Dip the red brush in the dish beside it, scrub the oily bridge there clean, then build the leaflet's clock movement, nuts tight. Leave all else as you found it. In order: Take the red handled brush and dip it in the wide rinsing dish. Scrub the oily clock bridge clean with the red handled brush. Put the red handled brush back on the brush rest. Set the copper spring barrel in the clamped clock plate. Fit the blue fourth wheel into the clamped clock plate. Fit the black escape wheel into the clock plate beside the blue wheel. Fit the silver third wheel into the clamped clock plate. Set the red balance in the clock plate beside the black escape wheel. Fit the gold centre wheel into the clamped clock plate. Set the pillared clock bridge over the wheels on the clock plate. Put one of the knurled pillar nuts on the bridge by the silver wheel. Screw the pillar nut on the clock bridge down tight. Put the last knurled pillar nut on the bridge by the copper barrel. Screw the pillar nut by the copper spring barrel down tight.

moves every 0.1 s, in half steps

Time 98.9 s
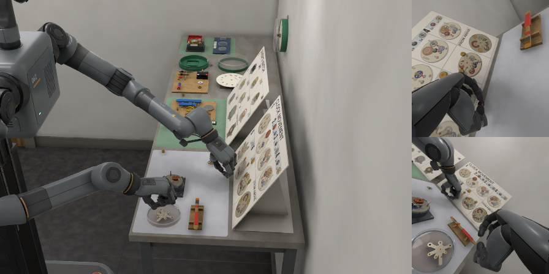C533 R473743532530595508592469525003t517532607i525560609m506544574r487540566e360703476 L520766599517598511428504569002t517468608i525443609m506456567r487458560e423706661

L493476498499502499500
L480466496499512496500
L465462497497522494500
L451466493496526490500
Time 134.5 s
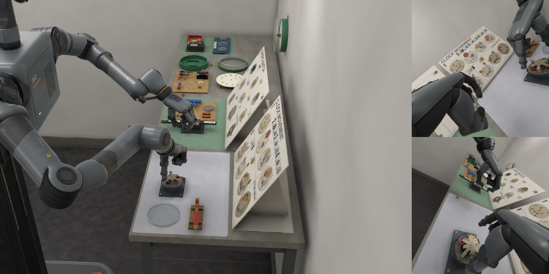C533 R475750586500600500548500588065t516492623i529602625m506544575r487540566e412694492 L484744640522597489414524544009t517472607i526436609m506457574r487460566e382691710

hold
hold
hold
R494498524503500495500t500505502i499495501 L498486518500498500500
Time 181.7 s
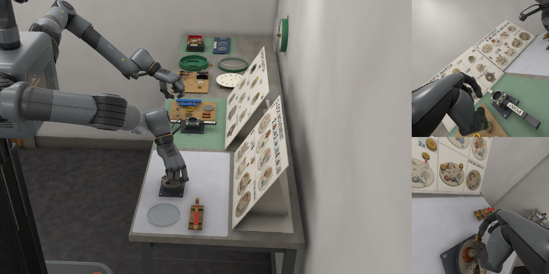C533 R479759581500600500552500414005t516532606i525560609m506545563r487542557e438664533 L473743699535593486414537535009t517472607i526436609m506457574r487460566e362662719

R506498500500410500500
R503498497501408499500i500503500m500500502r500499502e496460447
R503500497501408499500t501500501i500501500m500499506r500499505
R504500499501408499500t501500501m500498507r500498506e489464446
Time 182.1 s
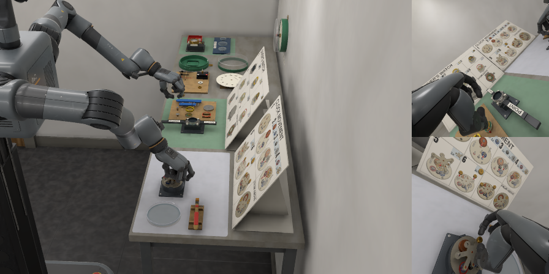C533 R480759581500600499594500467007t516530607i525563609m506544567r487541560e437656523 L473743699535593486414538535009t517472607i526436609m506457574r487460566e362661719

R504500499503408500500m500499507r500499506
R506498500501408501500m500500506r500499505e484476450
R506500500501408499500
R507500502501408499500r500500502e485492460
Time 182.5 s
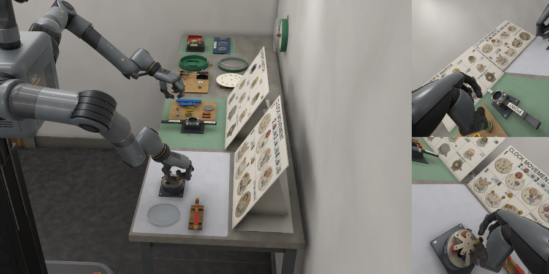C533 R481759582500600499594500534007t517530608i525563609m506544574r487540566e434651512 L473743699535593486414537535009t517472607i526436609m506457574r487460566e362662719

R506500500503408500500
R506498500501414501500
R501500499500446500500
hold
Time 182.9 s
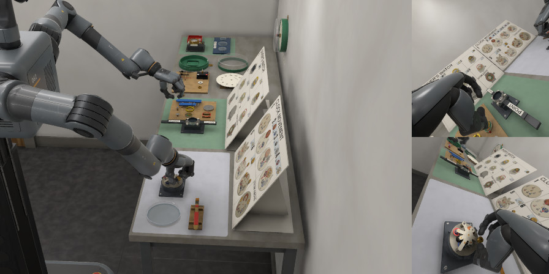C533 R481759582501600499566500575007t517530608i525563609m506544574r487540566e432651507 L473743699535593486414537535009t517472607i526436609m506457574r487460566e362662719

hold
hold
hold
R501500499
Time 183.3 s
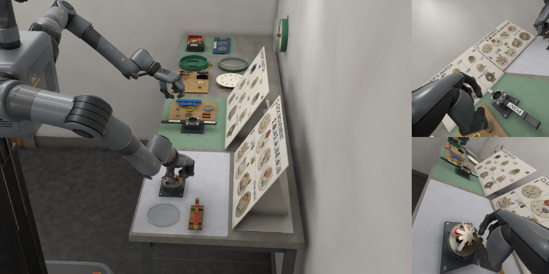C533 R481759582500600499566500575007t517530608i525563609m506544574r487540566e432652507 L473743699535593486414538535009t517472607i526436609m506457574r487460566e362662719

R503500500
R503500500
hold
hold
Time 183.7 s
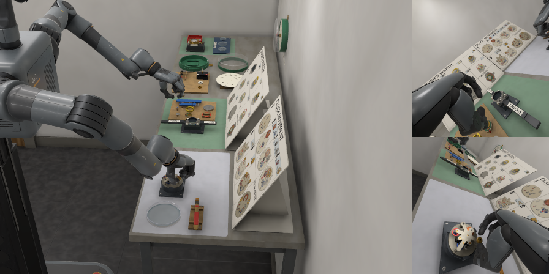C533 R482759582500600500566500575007t517530608i525563609m506544574r487540566e432652507 L473743699535593486414537535009t517472607i526436609m506457574r487460566e362662719

R500500500501502501500t501502500i500497500
R500500500501504501500t501504500i500494500
R501500499500504500500
R500500500499506499500t500503500i499494499
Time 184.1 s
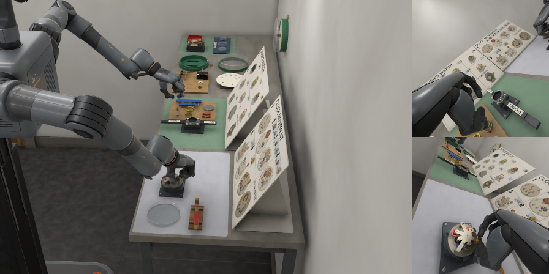C533 R482759582500600500568500573002t517533608i525558610m506544574r487540566e432652507 L473743699535593486414537535009t517472607i526436609m506457574r487460566e362662719

R499500499500512500500t500498500i500499499
R499500499500524500500t501507496i499492495m500500499r500500499
R499500499500552500500t503515492i499485490m500500497r500500497e506492516
R497500497500578500500t503516492i499484490
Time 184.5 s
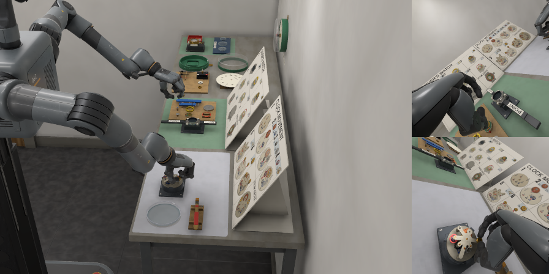C533 R482759582500600500586500551000t516534607i525557609m506544573r487540564e433651508 L473743699535593486414537535009t517472607i526436609m506457574r487460566e362662719

R497498497500590500500t503513494i499486492m500500497r500500497e514496536
R497500497500594500500t504509496i499490494m500500497r500500497
R496500498497594500500t505511495i499488493m500500497r500500497e517516552
R495500497497594500500t507514493i499486491m500500497r500500497e517520558
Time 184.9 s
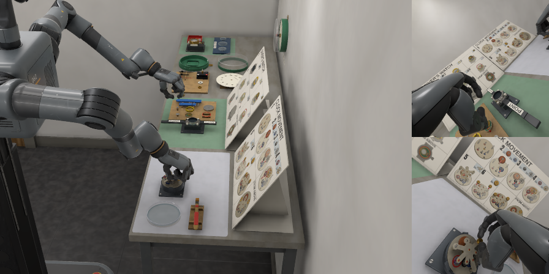C533 R481759582500600500599500483000t513534607i525556609m506544569r487540561e436652517 L473743699535593486414537535009t517472607i526436609m506457574r487460566e362662719

R495502497500594500500t508516491i499484489m500500497r500500497
R495502497500594500500t509518490i499482487m500500497e509532551
R493502498500594500500t510520488i499480485m500500497r500501498
R493502498499594501500t511521487i499480484m500500497
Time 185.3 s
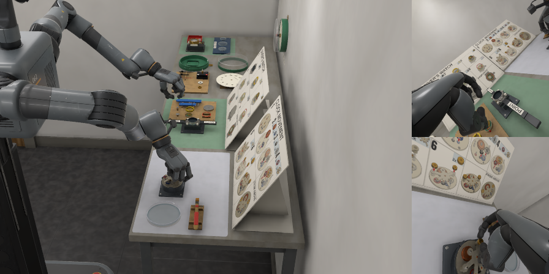C533 R481759582501600500564500423000t510535607i525556609m506544565r487541558e438659529 L473744699534593486414537535009t517472607i526436609m506457574r487460566e362662719

R492502500500594503500m500501498r500501499e500542551
R489502499500588500500r500501499
R487502501500554500500
R487500501500520500500t518523486i499478483r500501499
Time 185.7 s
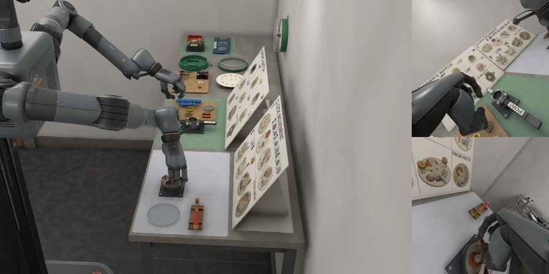C533 R481759582500600499519499402000t506537606i525554609m506545564r487542557e438667538 L474744699534593485414537535009t517472607i526436609m506457574r487460566e362662719

hold
hold
Rt513520489i499482487
Rt506507497i500494496
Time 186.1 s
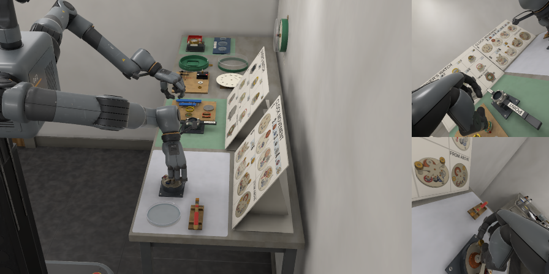C533 R481759582501600499518499402000t505537607i524553610m506545564r486542556e438667538 L474744699534593485414537535009t517472607i526436609m506457574r487460566e362662719

Rt500499500i500501500
Rt500498500i500502500
Rt500497500i500503500
Rt500496500i500503500
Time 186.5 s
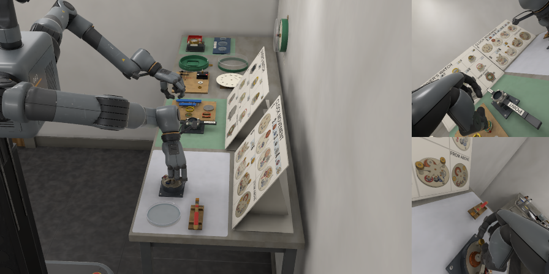C533 R481759582501600499518499402000t505535607i525555609m506545564r486542556e438667538 L474744699534593485414537535009t517472607i526436609m506457574r487460566e362662719

Rt502494500i501506500m500500502r500499502
R486502496t506491500i501512499m500499506r500499505
Rt508493501i501513499m500500506r500498506
Rt508496501i501513500m500500506r500498506
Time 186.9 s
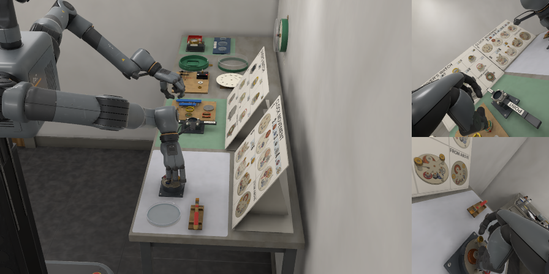C533 R479759582500600499518499402012t512527607i526567608m506544569r487541562e438667538 L473743699534593485414537535009t517472607i526436609m506457574r487460566e362662719

Rt506499501i500502501m500500505r500499505
Ri500498501m500499505r500500504
R505500503t502501500i500496500
R504486502i500498500
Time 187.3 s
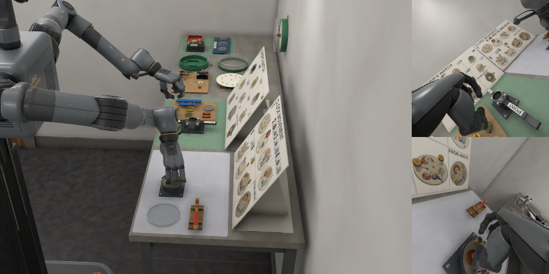C533 R480759582500600500518500402011t517527608i526566609m506543575r487540566e438667538 L474743699534593485414537535009t517472607i526436609m506457574r487460566e362662719

R500472500
R499464499
R499464499
R500476500
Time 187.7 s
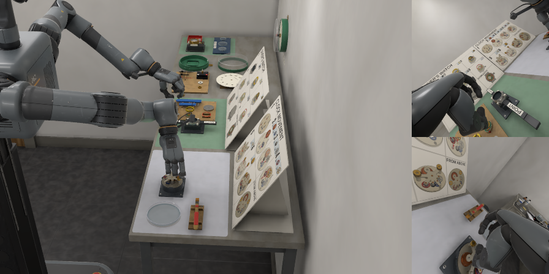C533 R479751582501600500519500402011t517527607i526566609m506543575r487540566e438663536 L473743698535593486414538535009t517472607i526436609m506457574r487460566e362662719

hold
hold
hold
hold
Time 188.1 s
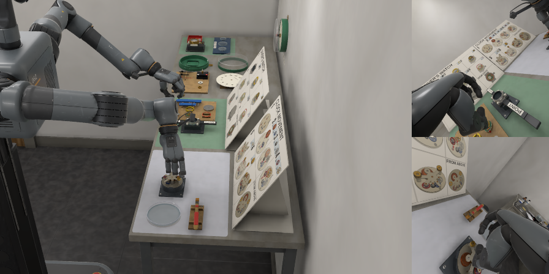C533 R479751582500600500519500402011t517527607i526566609m506543575r487540566e438663535 L473743699535593486414537535009t517472607i526436609m506457574r487460566e362662719

hold
hold
hold
hold
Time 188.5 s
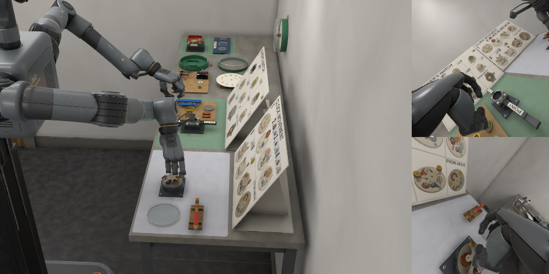C533 R479751582500600500519500402011t517527607i526566609m506543575r487540566e438663535 L473743699535593486414537535009t517472607i526436609m506457574r487460566e362662719

hold
hold
hold
Le506488500
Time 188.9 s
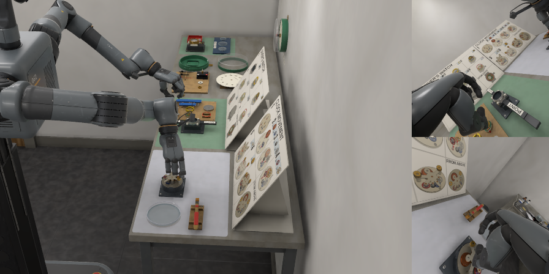C533 R479751582500600500519500402011t517527607i526566609m506543575r487540566e438663535 L473743699535593485414538535009t517472607i526436609m506457574r487460566e362662719

Le510482499
R499496496500494500500 L499494499501498501500t500501500i500499500
R496484487497482500500 L500478497502492509500
R495476480496472498500e501462475 L500468497503484516500
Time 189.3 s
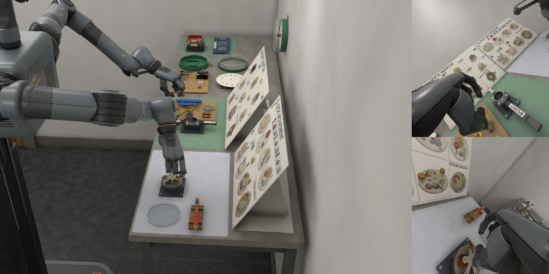C533 R479749580501600498527498404011t517527607i526566609m506543575r487540566e438661533 L473740699531594488411534532010t517472607i526435609m506457574r487460566e362658719

R494478473495466497500 L502474496505478520500
R495484467493464498500 L503482497507474523500e484524501
R496488466493464498500 L504486499506472524500e494526500
R496488466493464495500 L504490504506472524500e510504502
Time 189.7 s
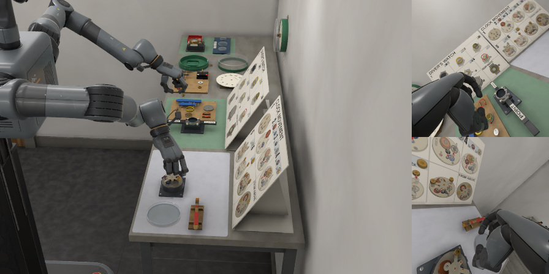C533 R478746573504600494552493415011t517527607i526566609m506543575r487540566e438653526 L473737699516599496402516514010t517473607i526435609m506457574r487460566e360660719

R495492464493464495500 L505490520506476522500e520482501
R495492461495462497500 L503494540503482516500
R494492460496462496500 L505504568502488509500
R494492460495464494500 L505514590501492504500
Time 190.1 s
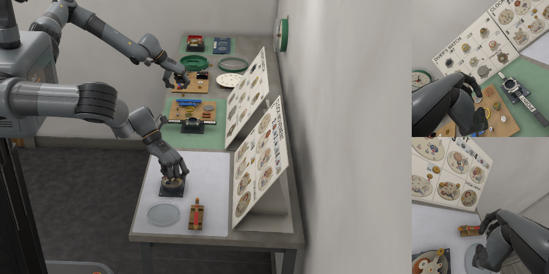C533 R477744565509599492574487434011t517527607i526566609m506543575r487540566e435647516 L474737710506600500400506502010t517473607i526435609m506457574r487460566e364656719

R494494460495464494500 L507526601500494503500e526486499
R494496460497464494500e472494436 L508534605501494501500
R495496459497464494500e465512422 L507540604501494501500
R494498457497464494500e456518415 L506546599501492504500
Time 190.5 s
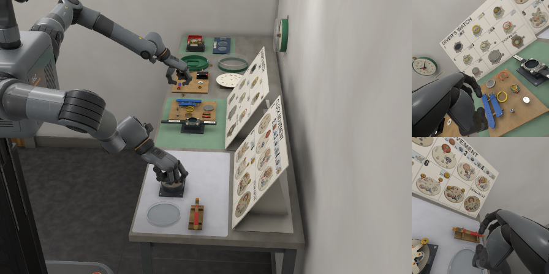C533 R476743556516598492588482457011t517527607i526566609m506543575r487540566e430645502 L475745733504600500400504497010t517473607i526435609m506457574r487460566e369657719

R493498456497464494500e452512422 L508552595501492504500
R493498456499462493500e445510426 L506558591501492504500
R495498459499462493500e436510423 L505564587500492503500
R494500457499464493500e429518427 L504564574501494501500
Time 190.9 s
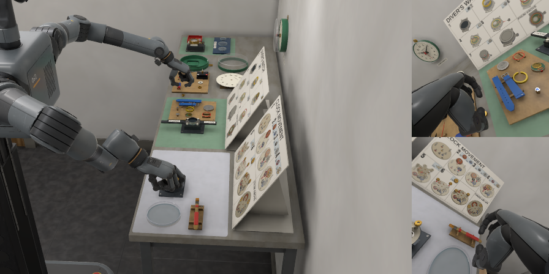C533 R475742547522597496596477483011t517527607i526566609m506543575r487540566e418648486 L476758752501600499400501491010t517473607i526435609m506457574r487460566e376675717

R495500456500464492500e424518434 L503558548503496503500
R495500456500462492500e425506444 L501540526503496503500
R494500454500462492500 L499520511
R495502456502464493500
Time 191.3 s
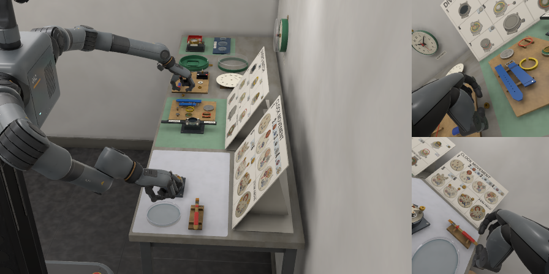C533 R474742537528596503595471510011t517527607i526566609m506543575r487540566e402650473 L476766757500600500401500489010t517473607i526435609m506457574r487460566e382684713

R495504459503468495500
R495506467502474496500
R497504481
hold
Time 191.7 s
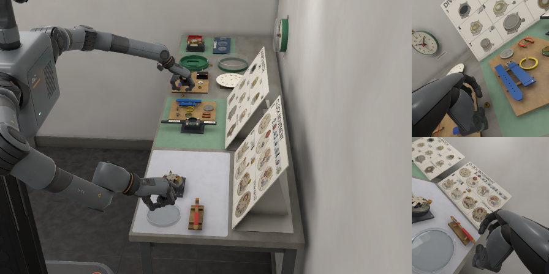C533 R473743532530595508592469524011t517527607i526566609m506543575r487540566e393650469 L476765757500600500401500489010t517473607i526435609m506457574r487460566e382684713

hold
L500500500
hold
hold
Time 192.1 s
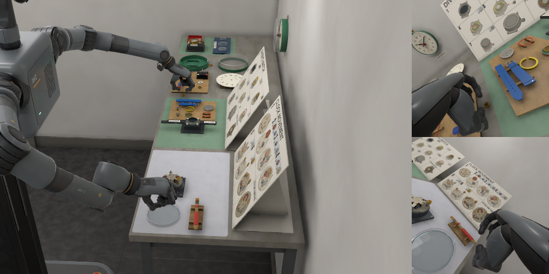C533 R474743532530595508592469524011t517527607i526566609m506543575r487540566e393650469 L476766757500600500401500489010t517473607i526435609m506457574r487460566e382684713

hold
L500498500
hold
hold
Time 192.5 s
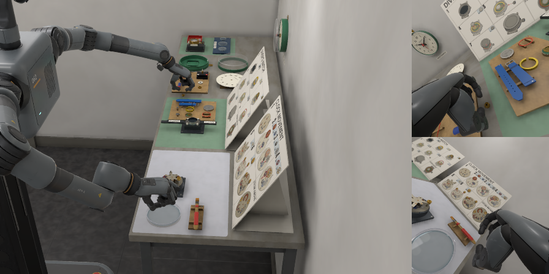C533 R474743532530595508592469524011t517527607i526566609m506543575r487540566e393650469 L476765757500600500401500489010t517473607i526435609m506457574r487460566e382684714

L503520497
L504536496
L504536496
L503522500
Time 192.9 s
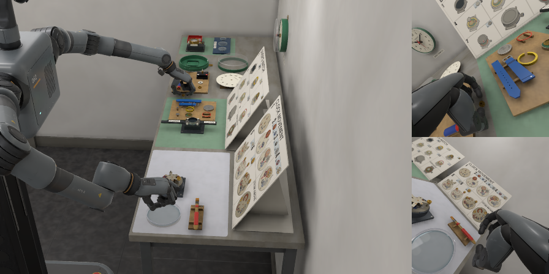C533 R474743532530595508592469524011t517527607i526566609m506543575r487540566e393650469 L477772757499600500401499489010t517473607i526435609m506457574r487460566e385688711

L500512500
hold
hold
hold
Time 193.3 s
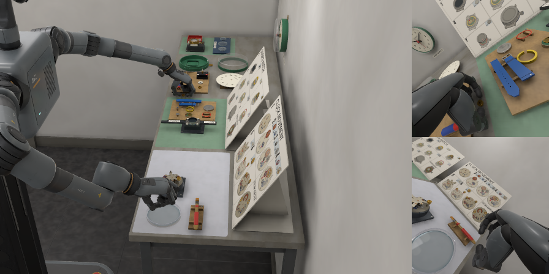C533 R473743532530595508592469524011t517527607i526566609m506543575r487540566e393650469 L477773757500600500401500489010t517473607i526435609m506457574r487460566e385689711

L500500500
hold
hold
Li500499500
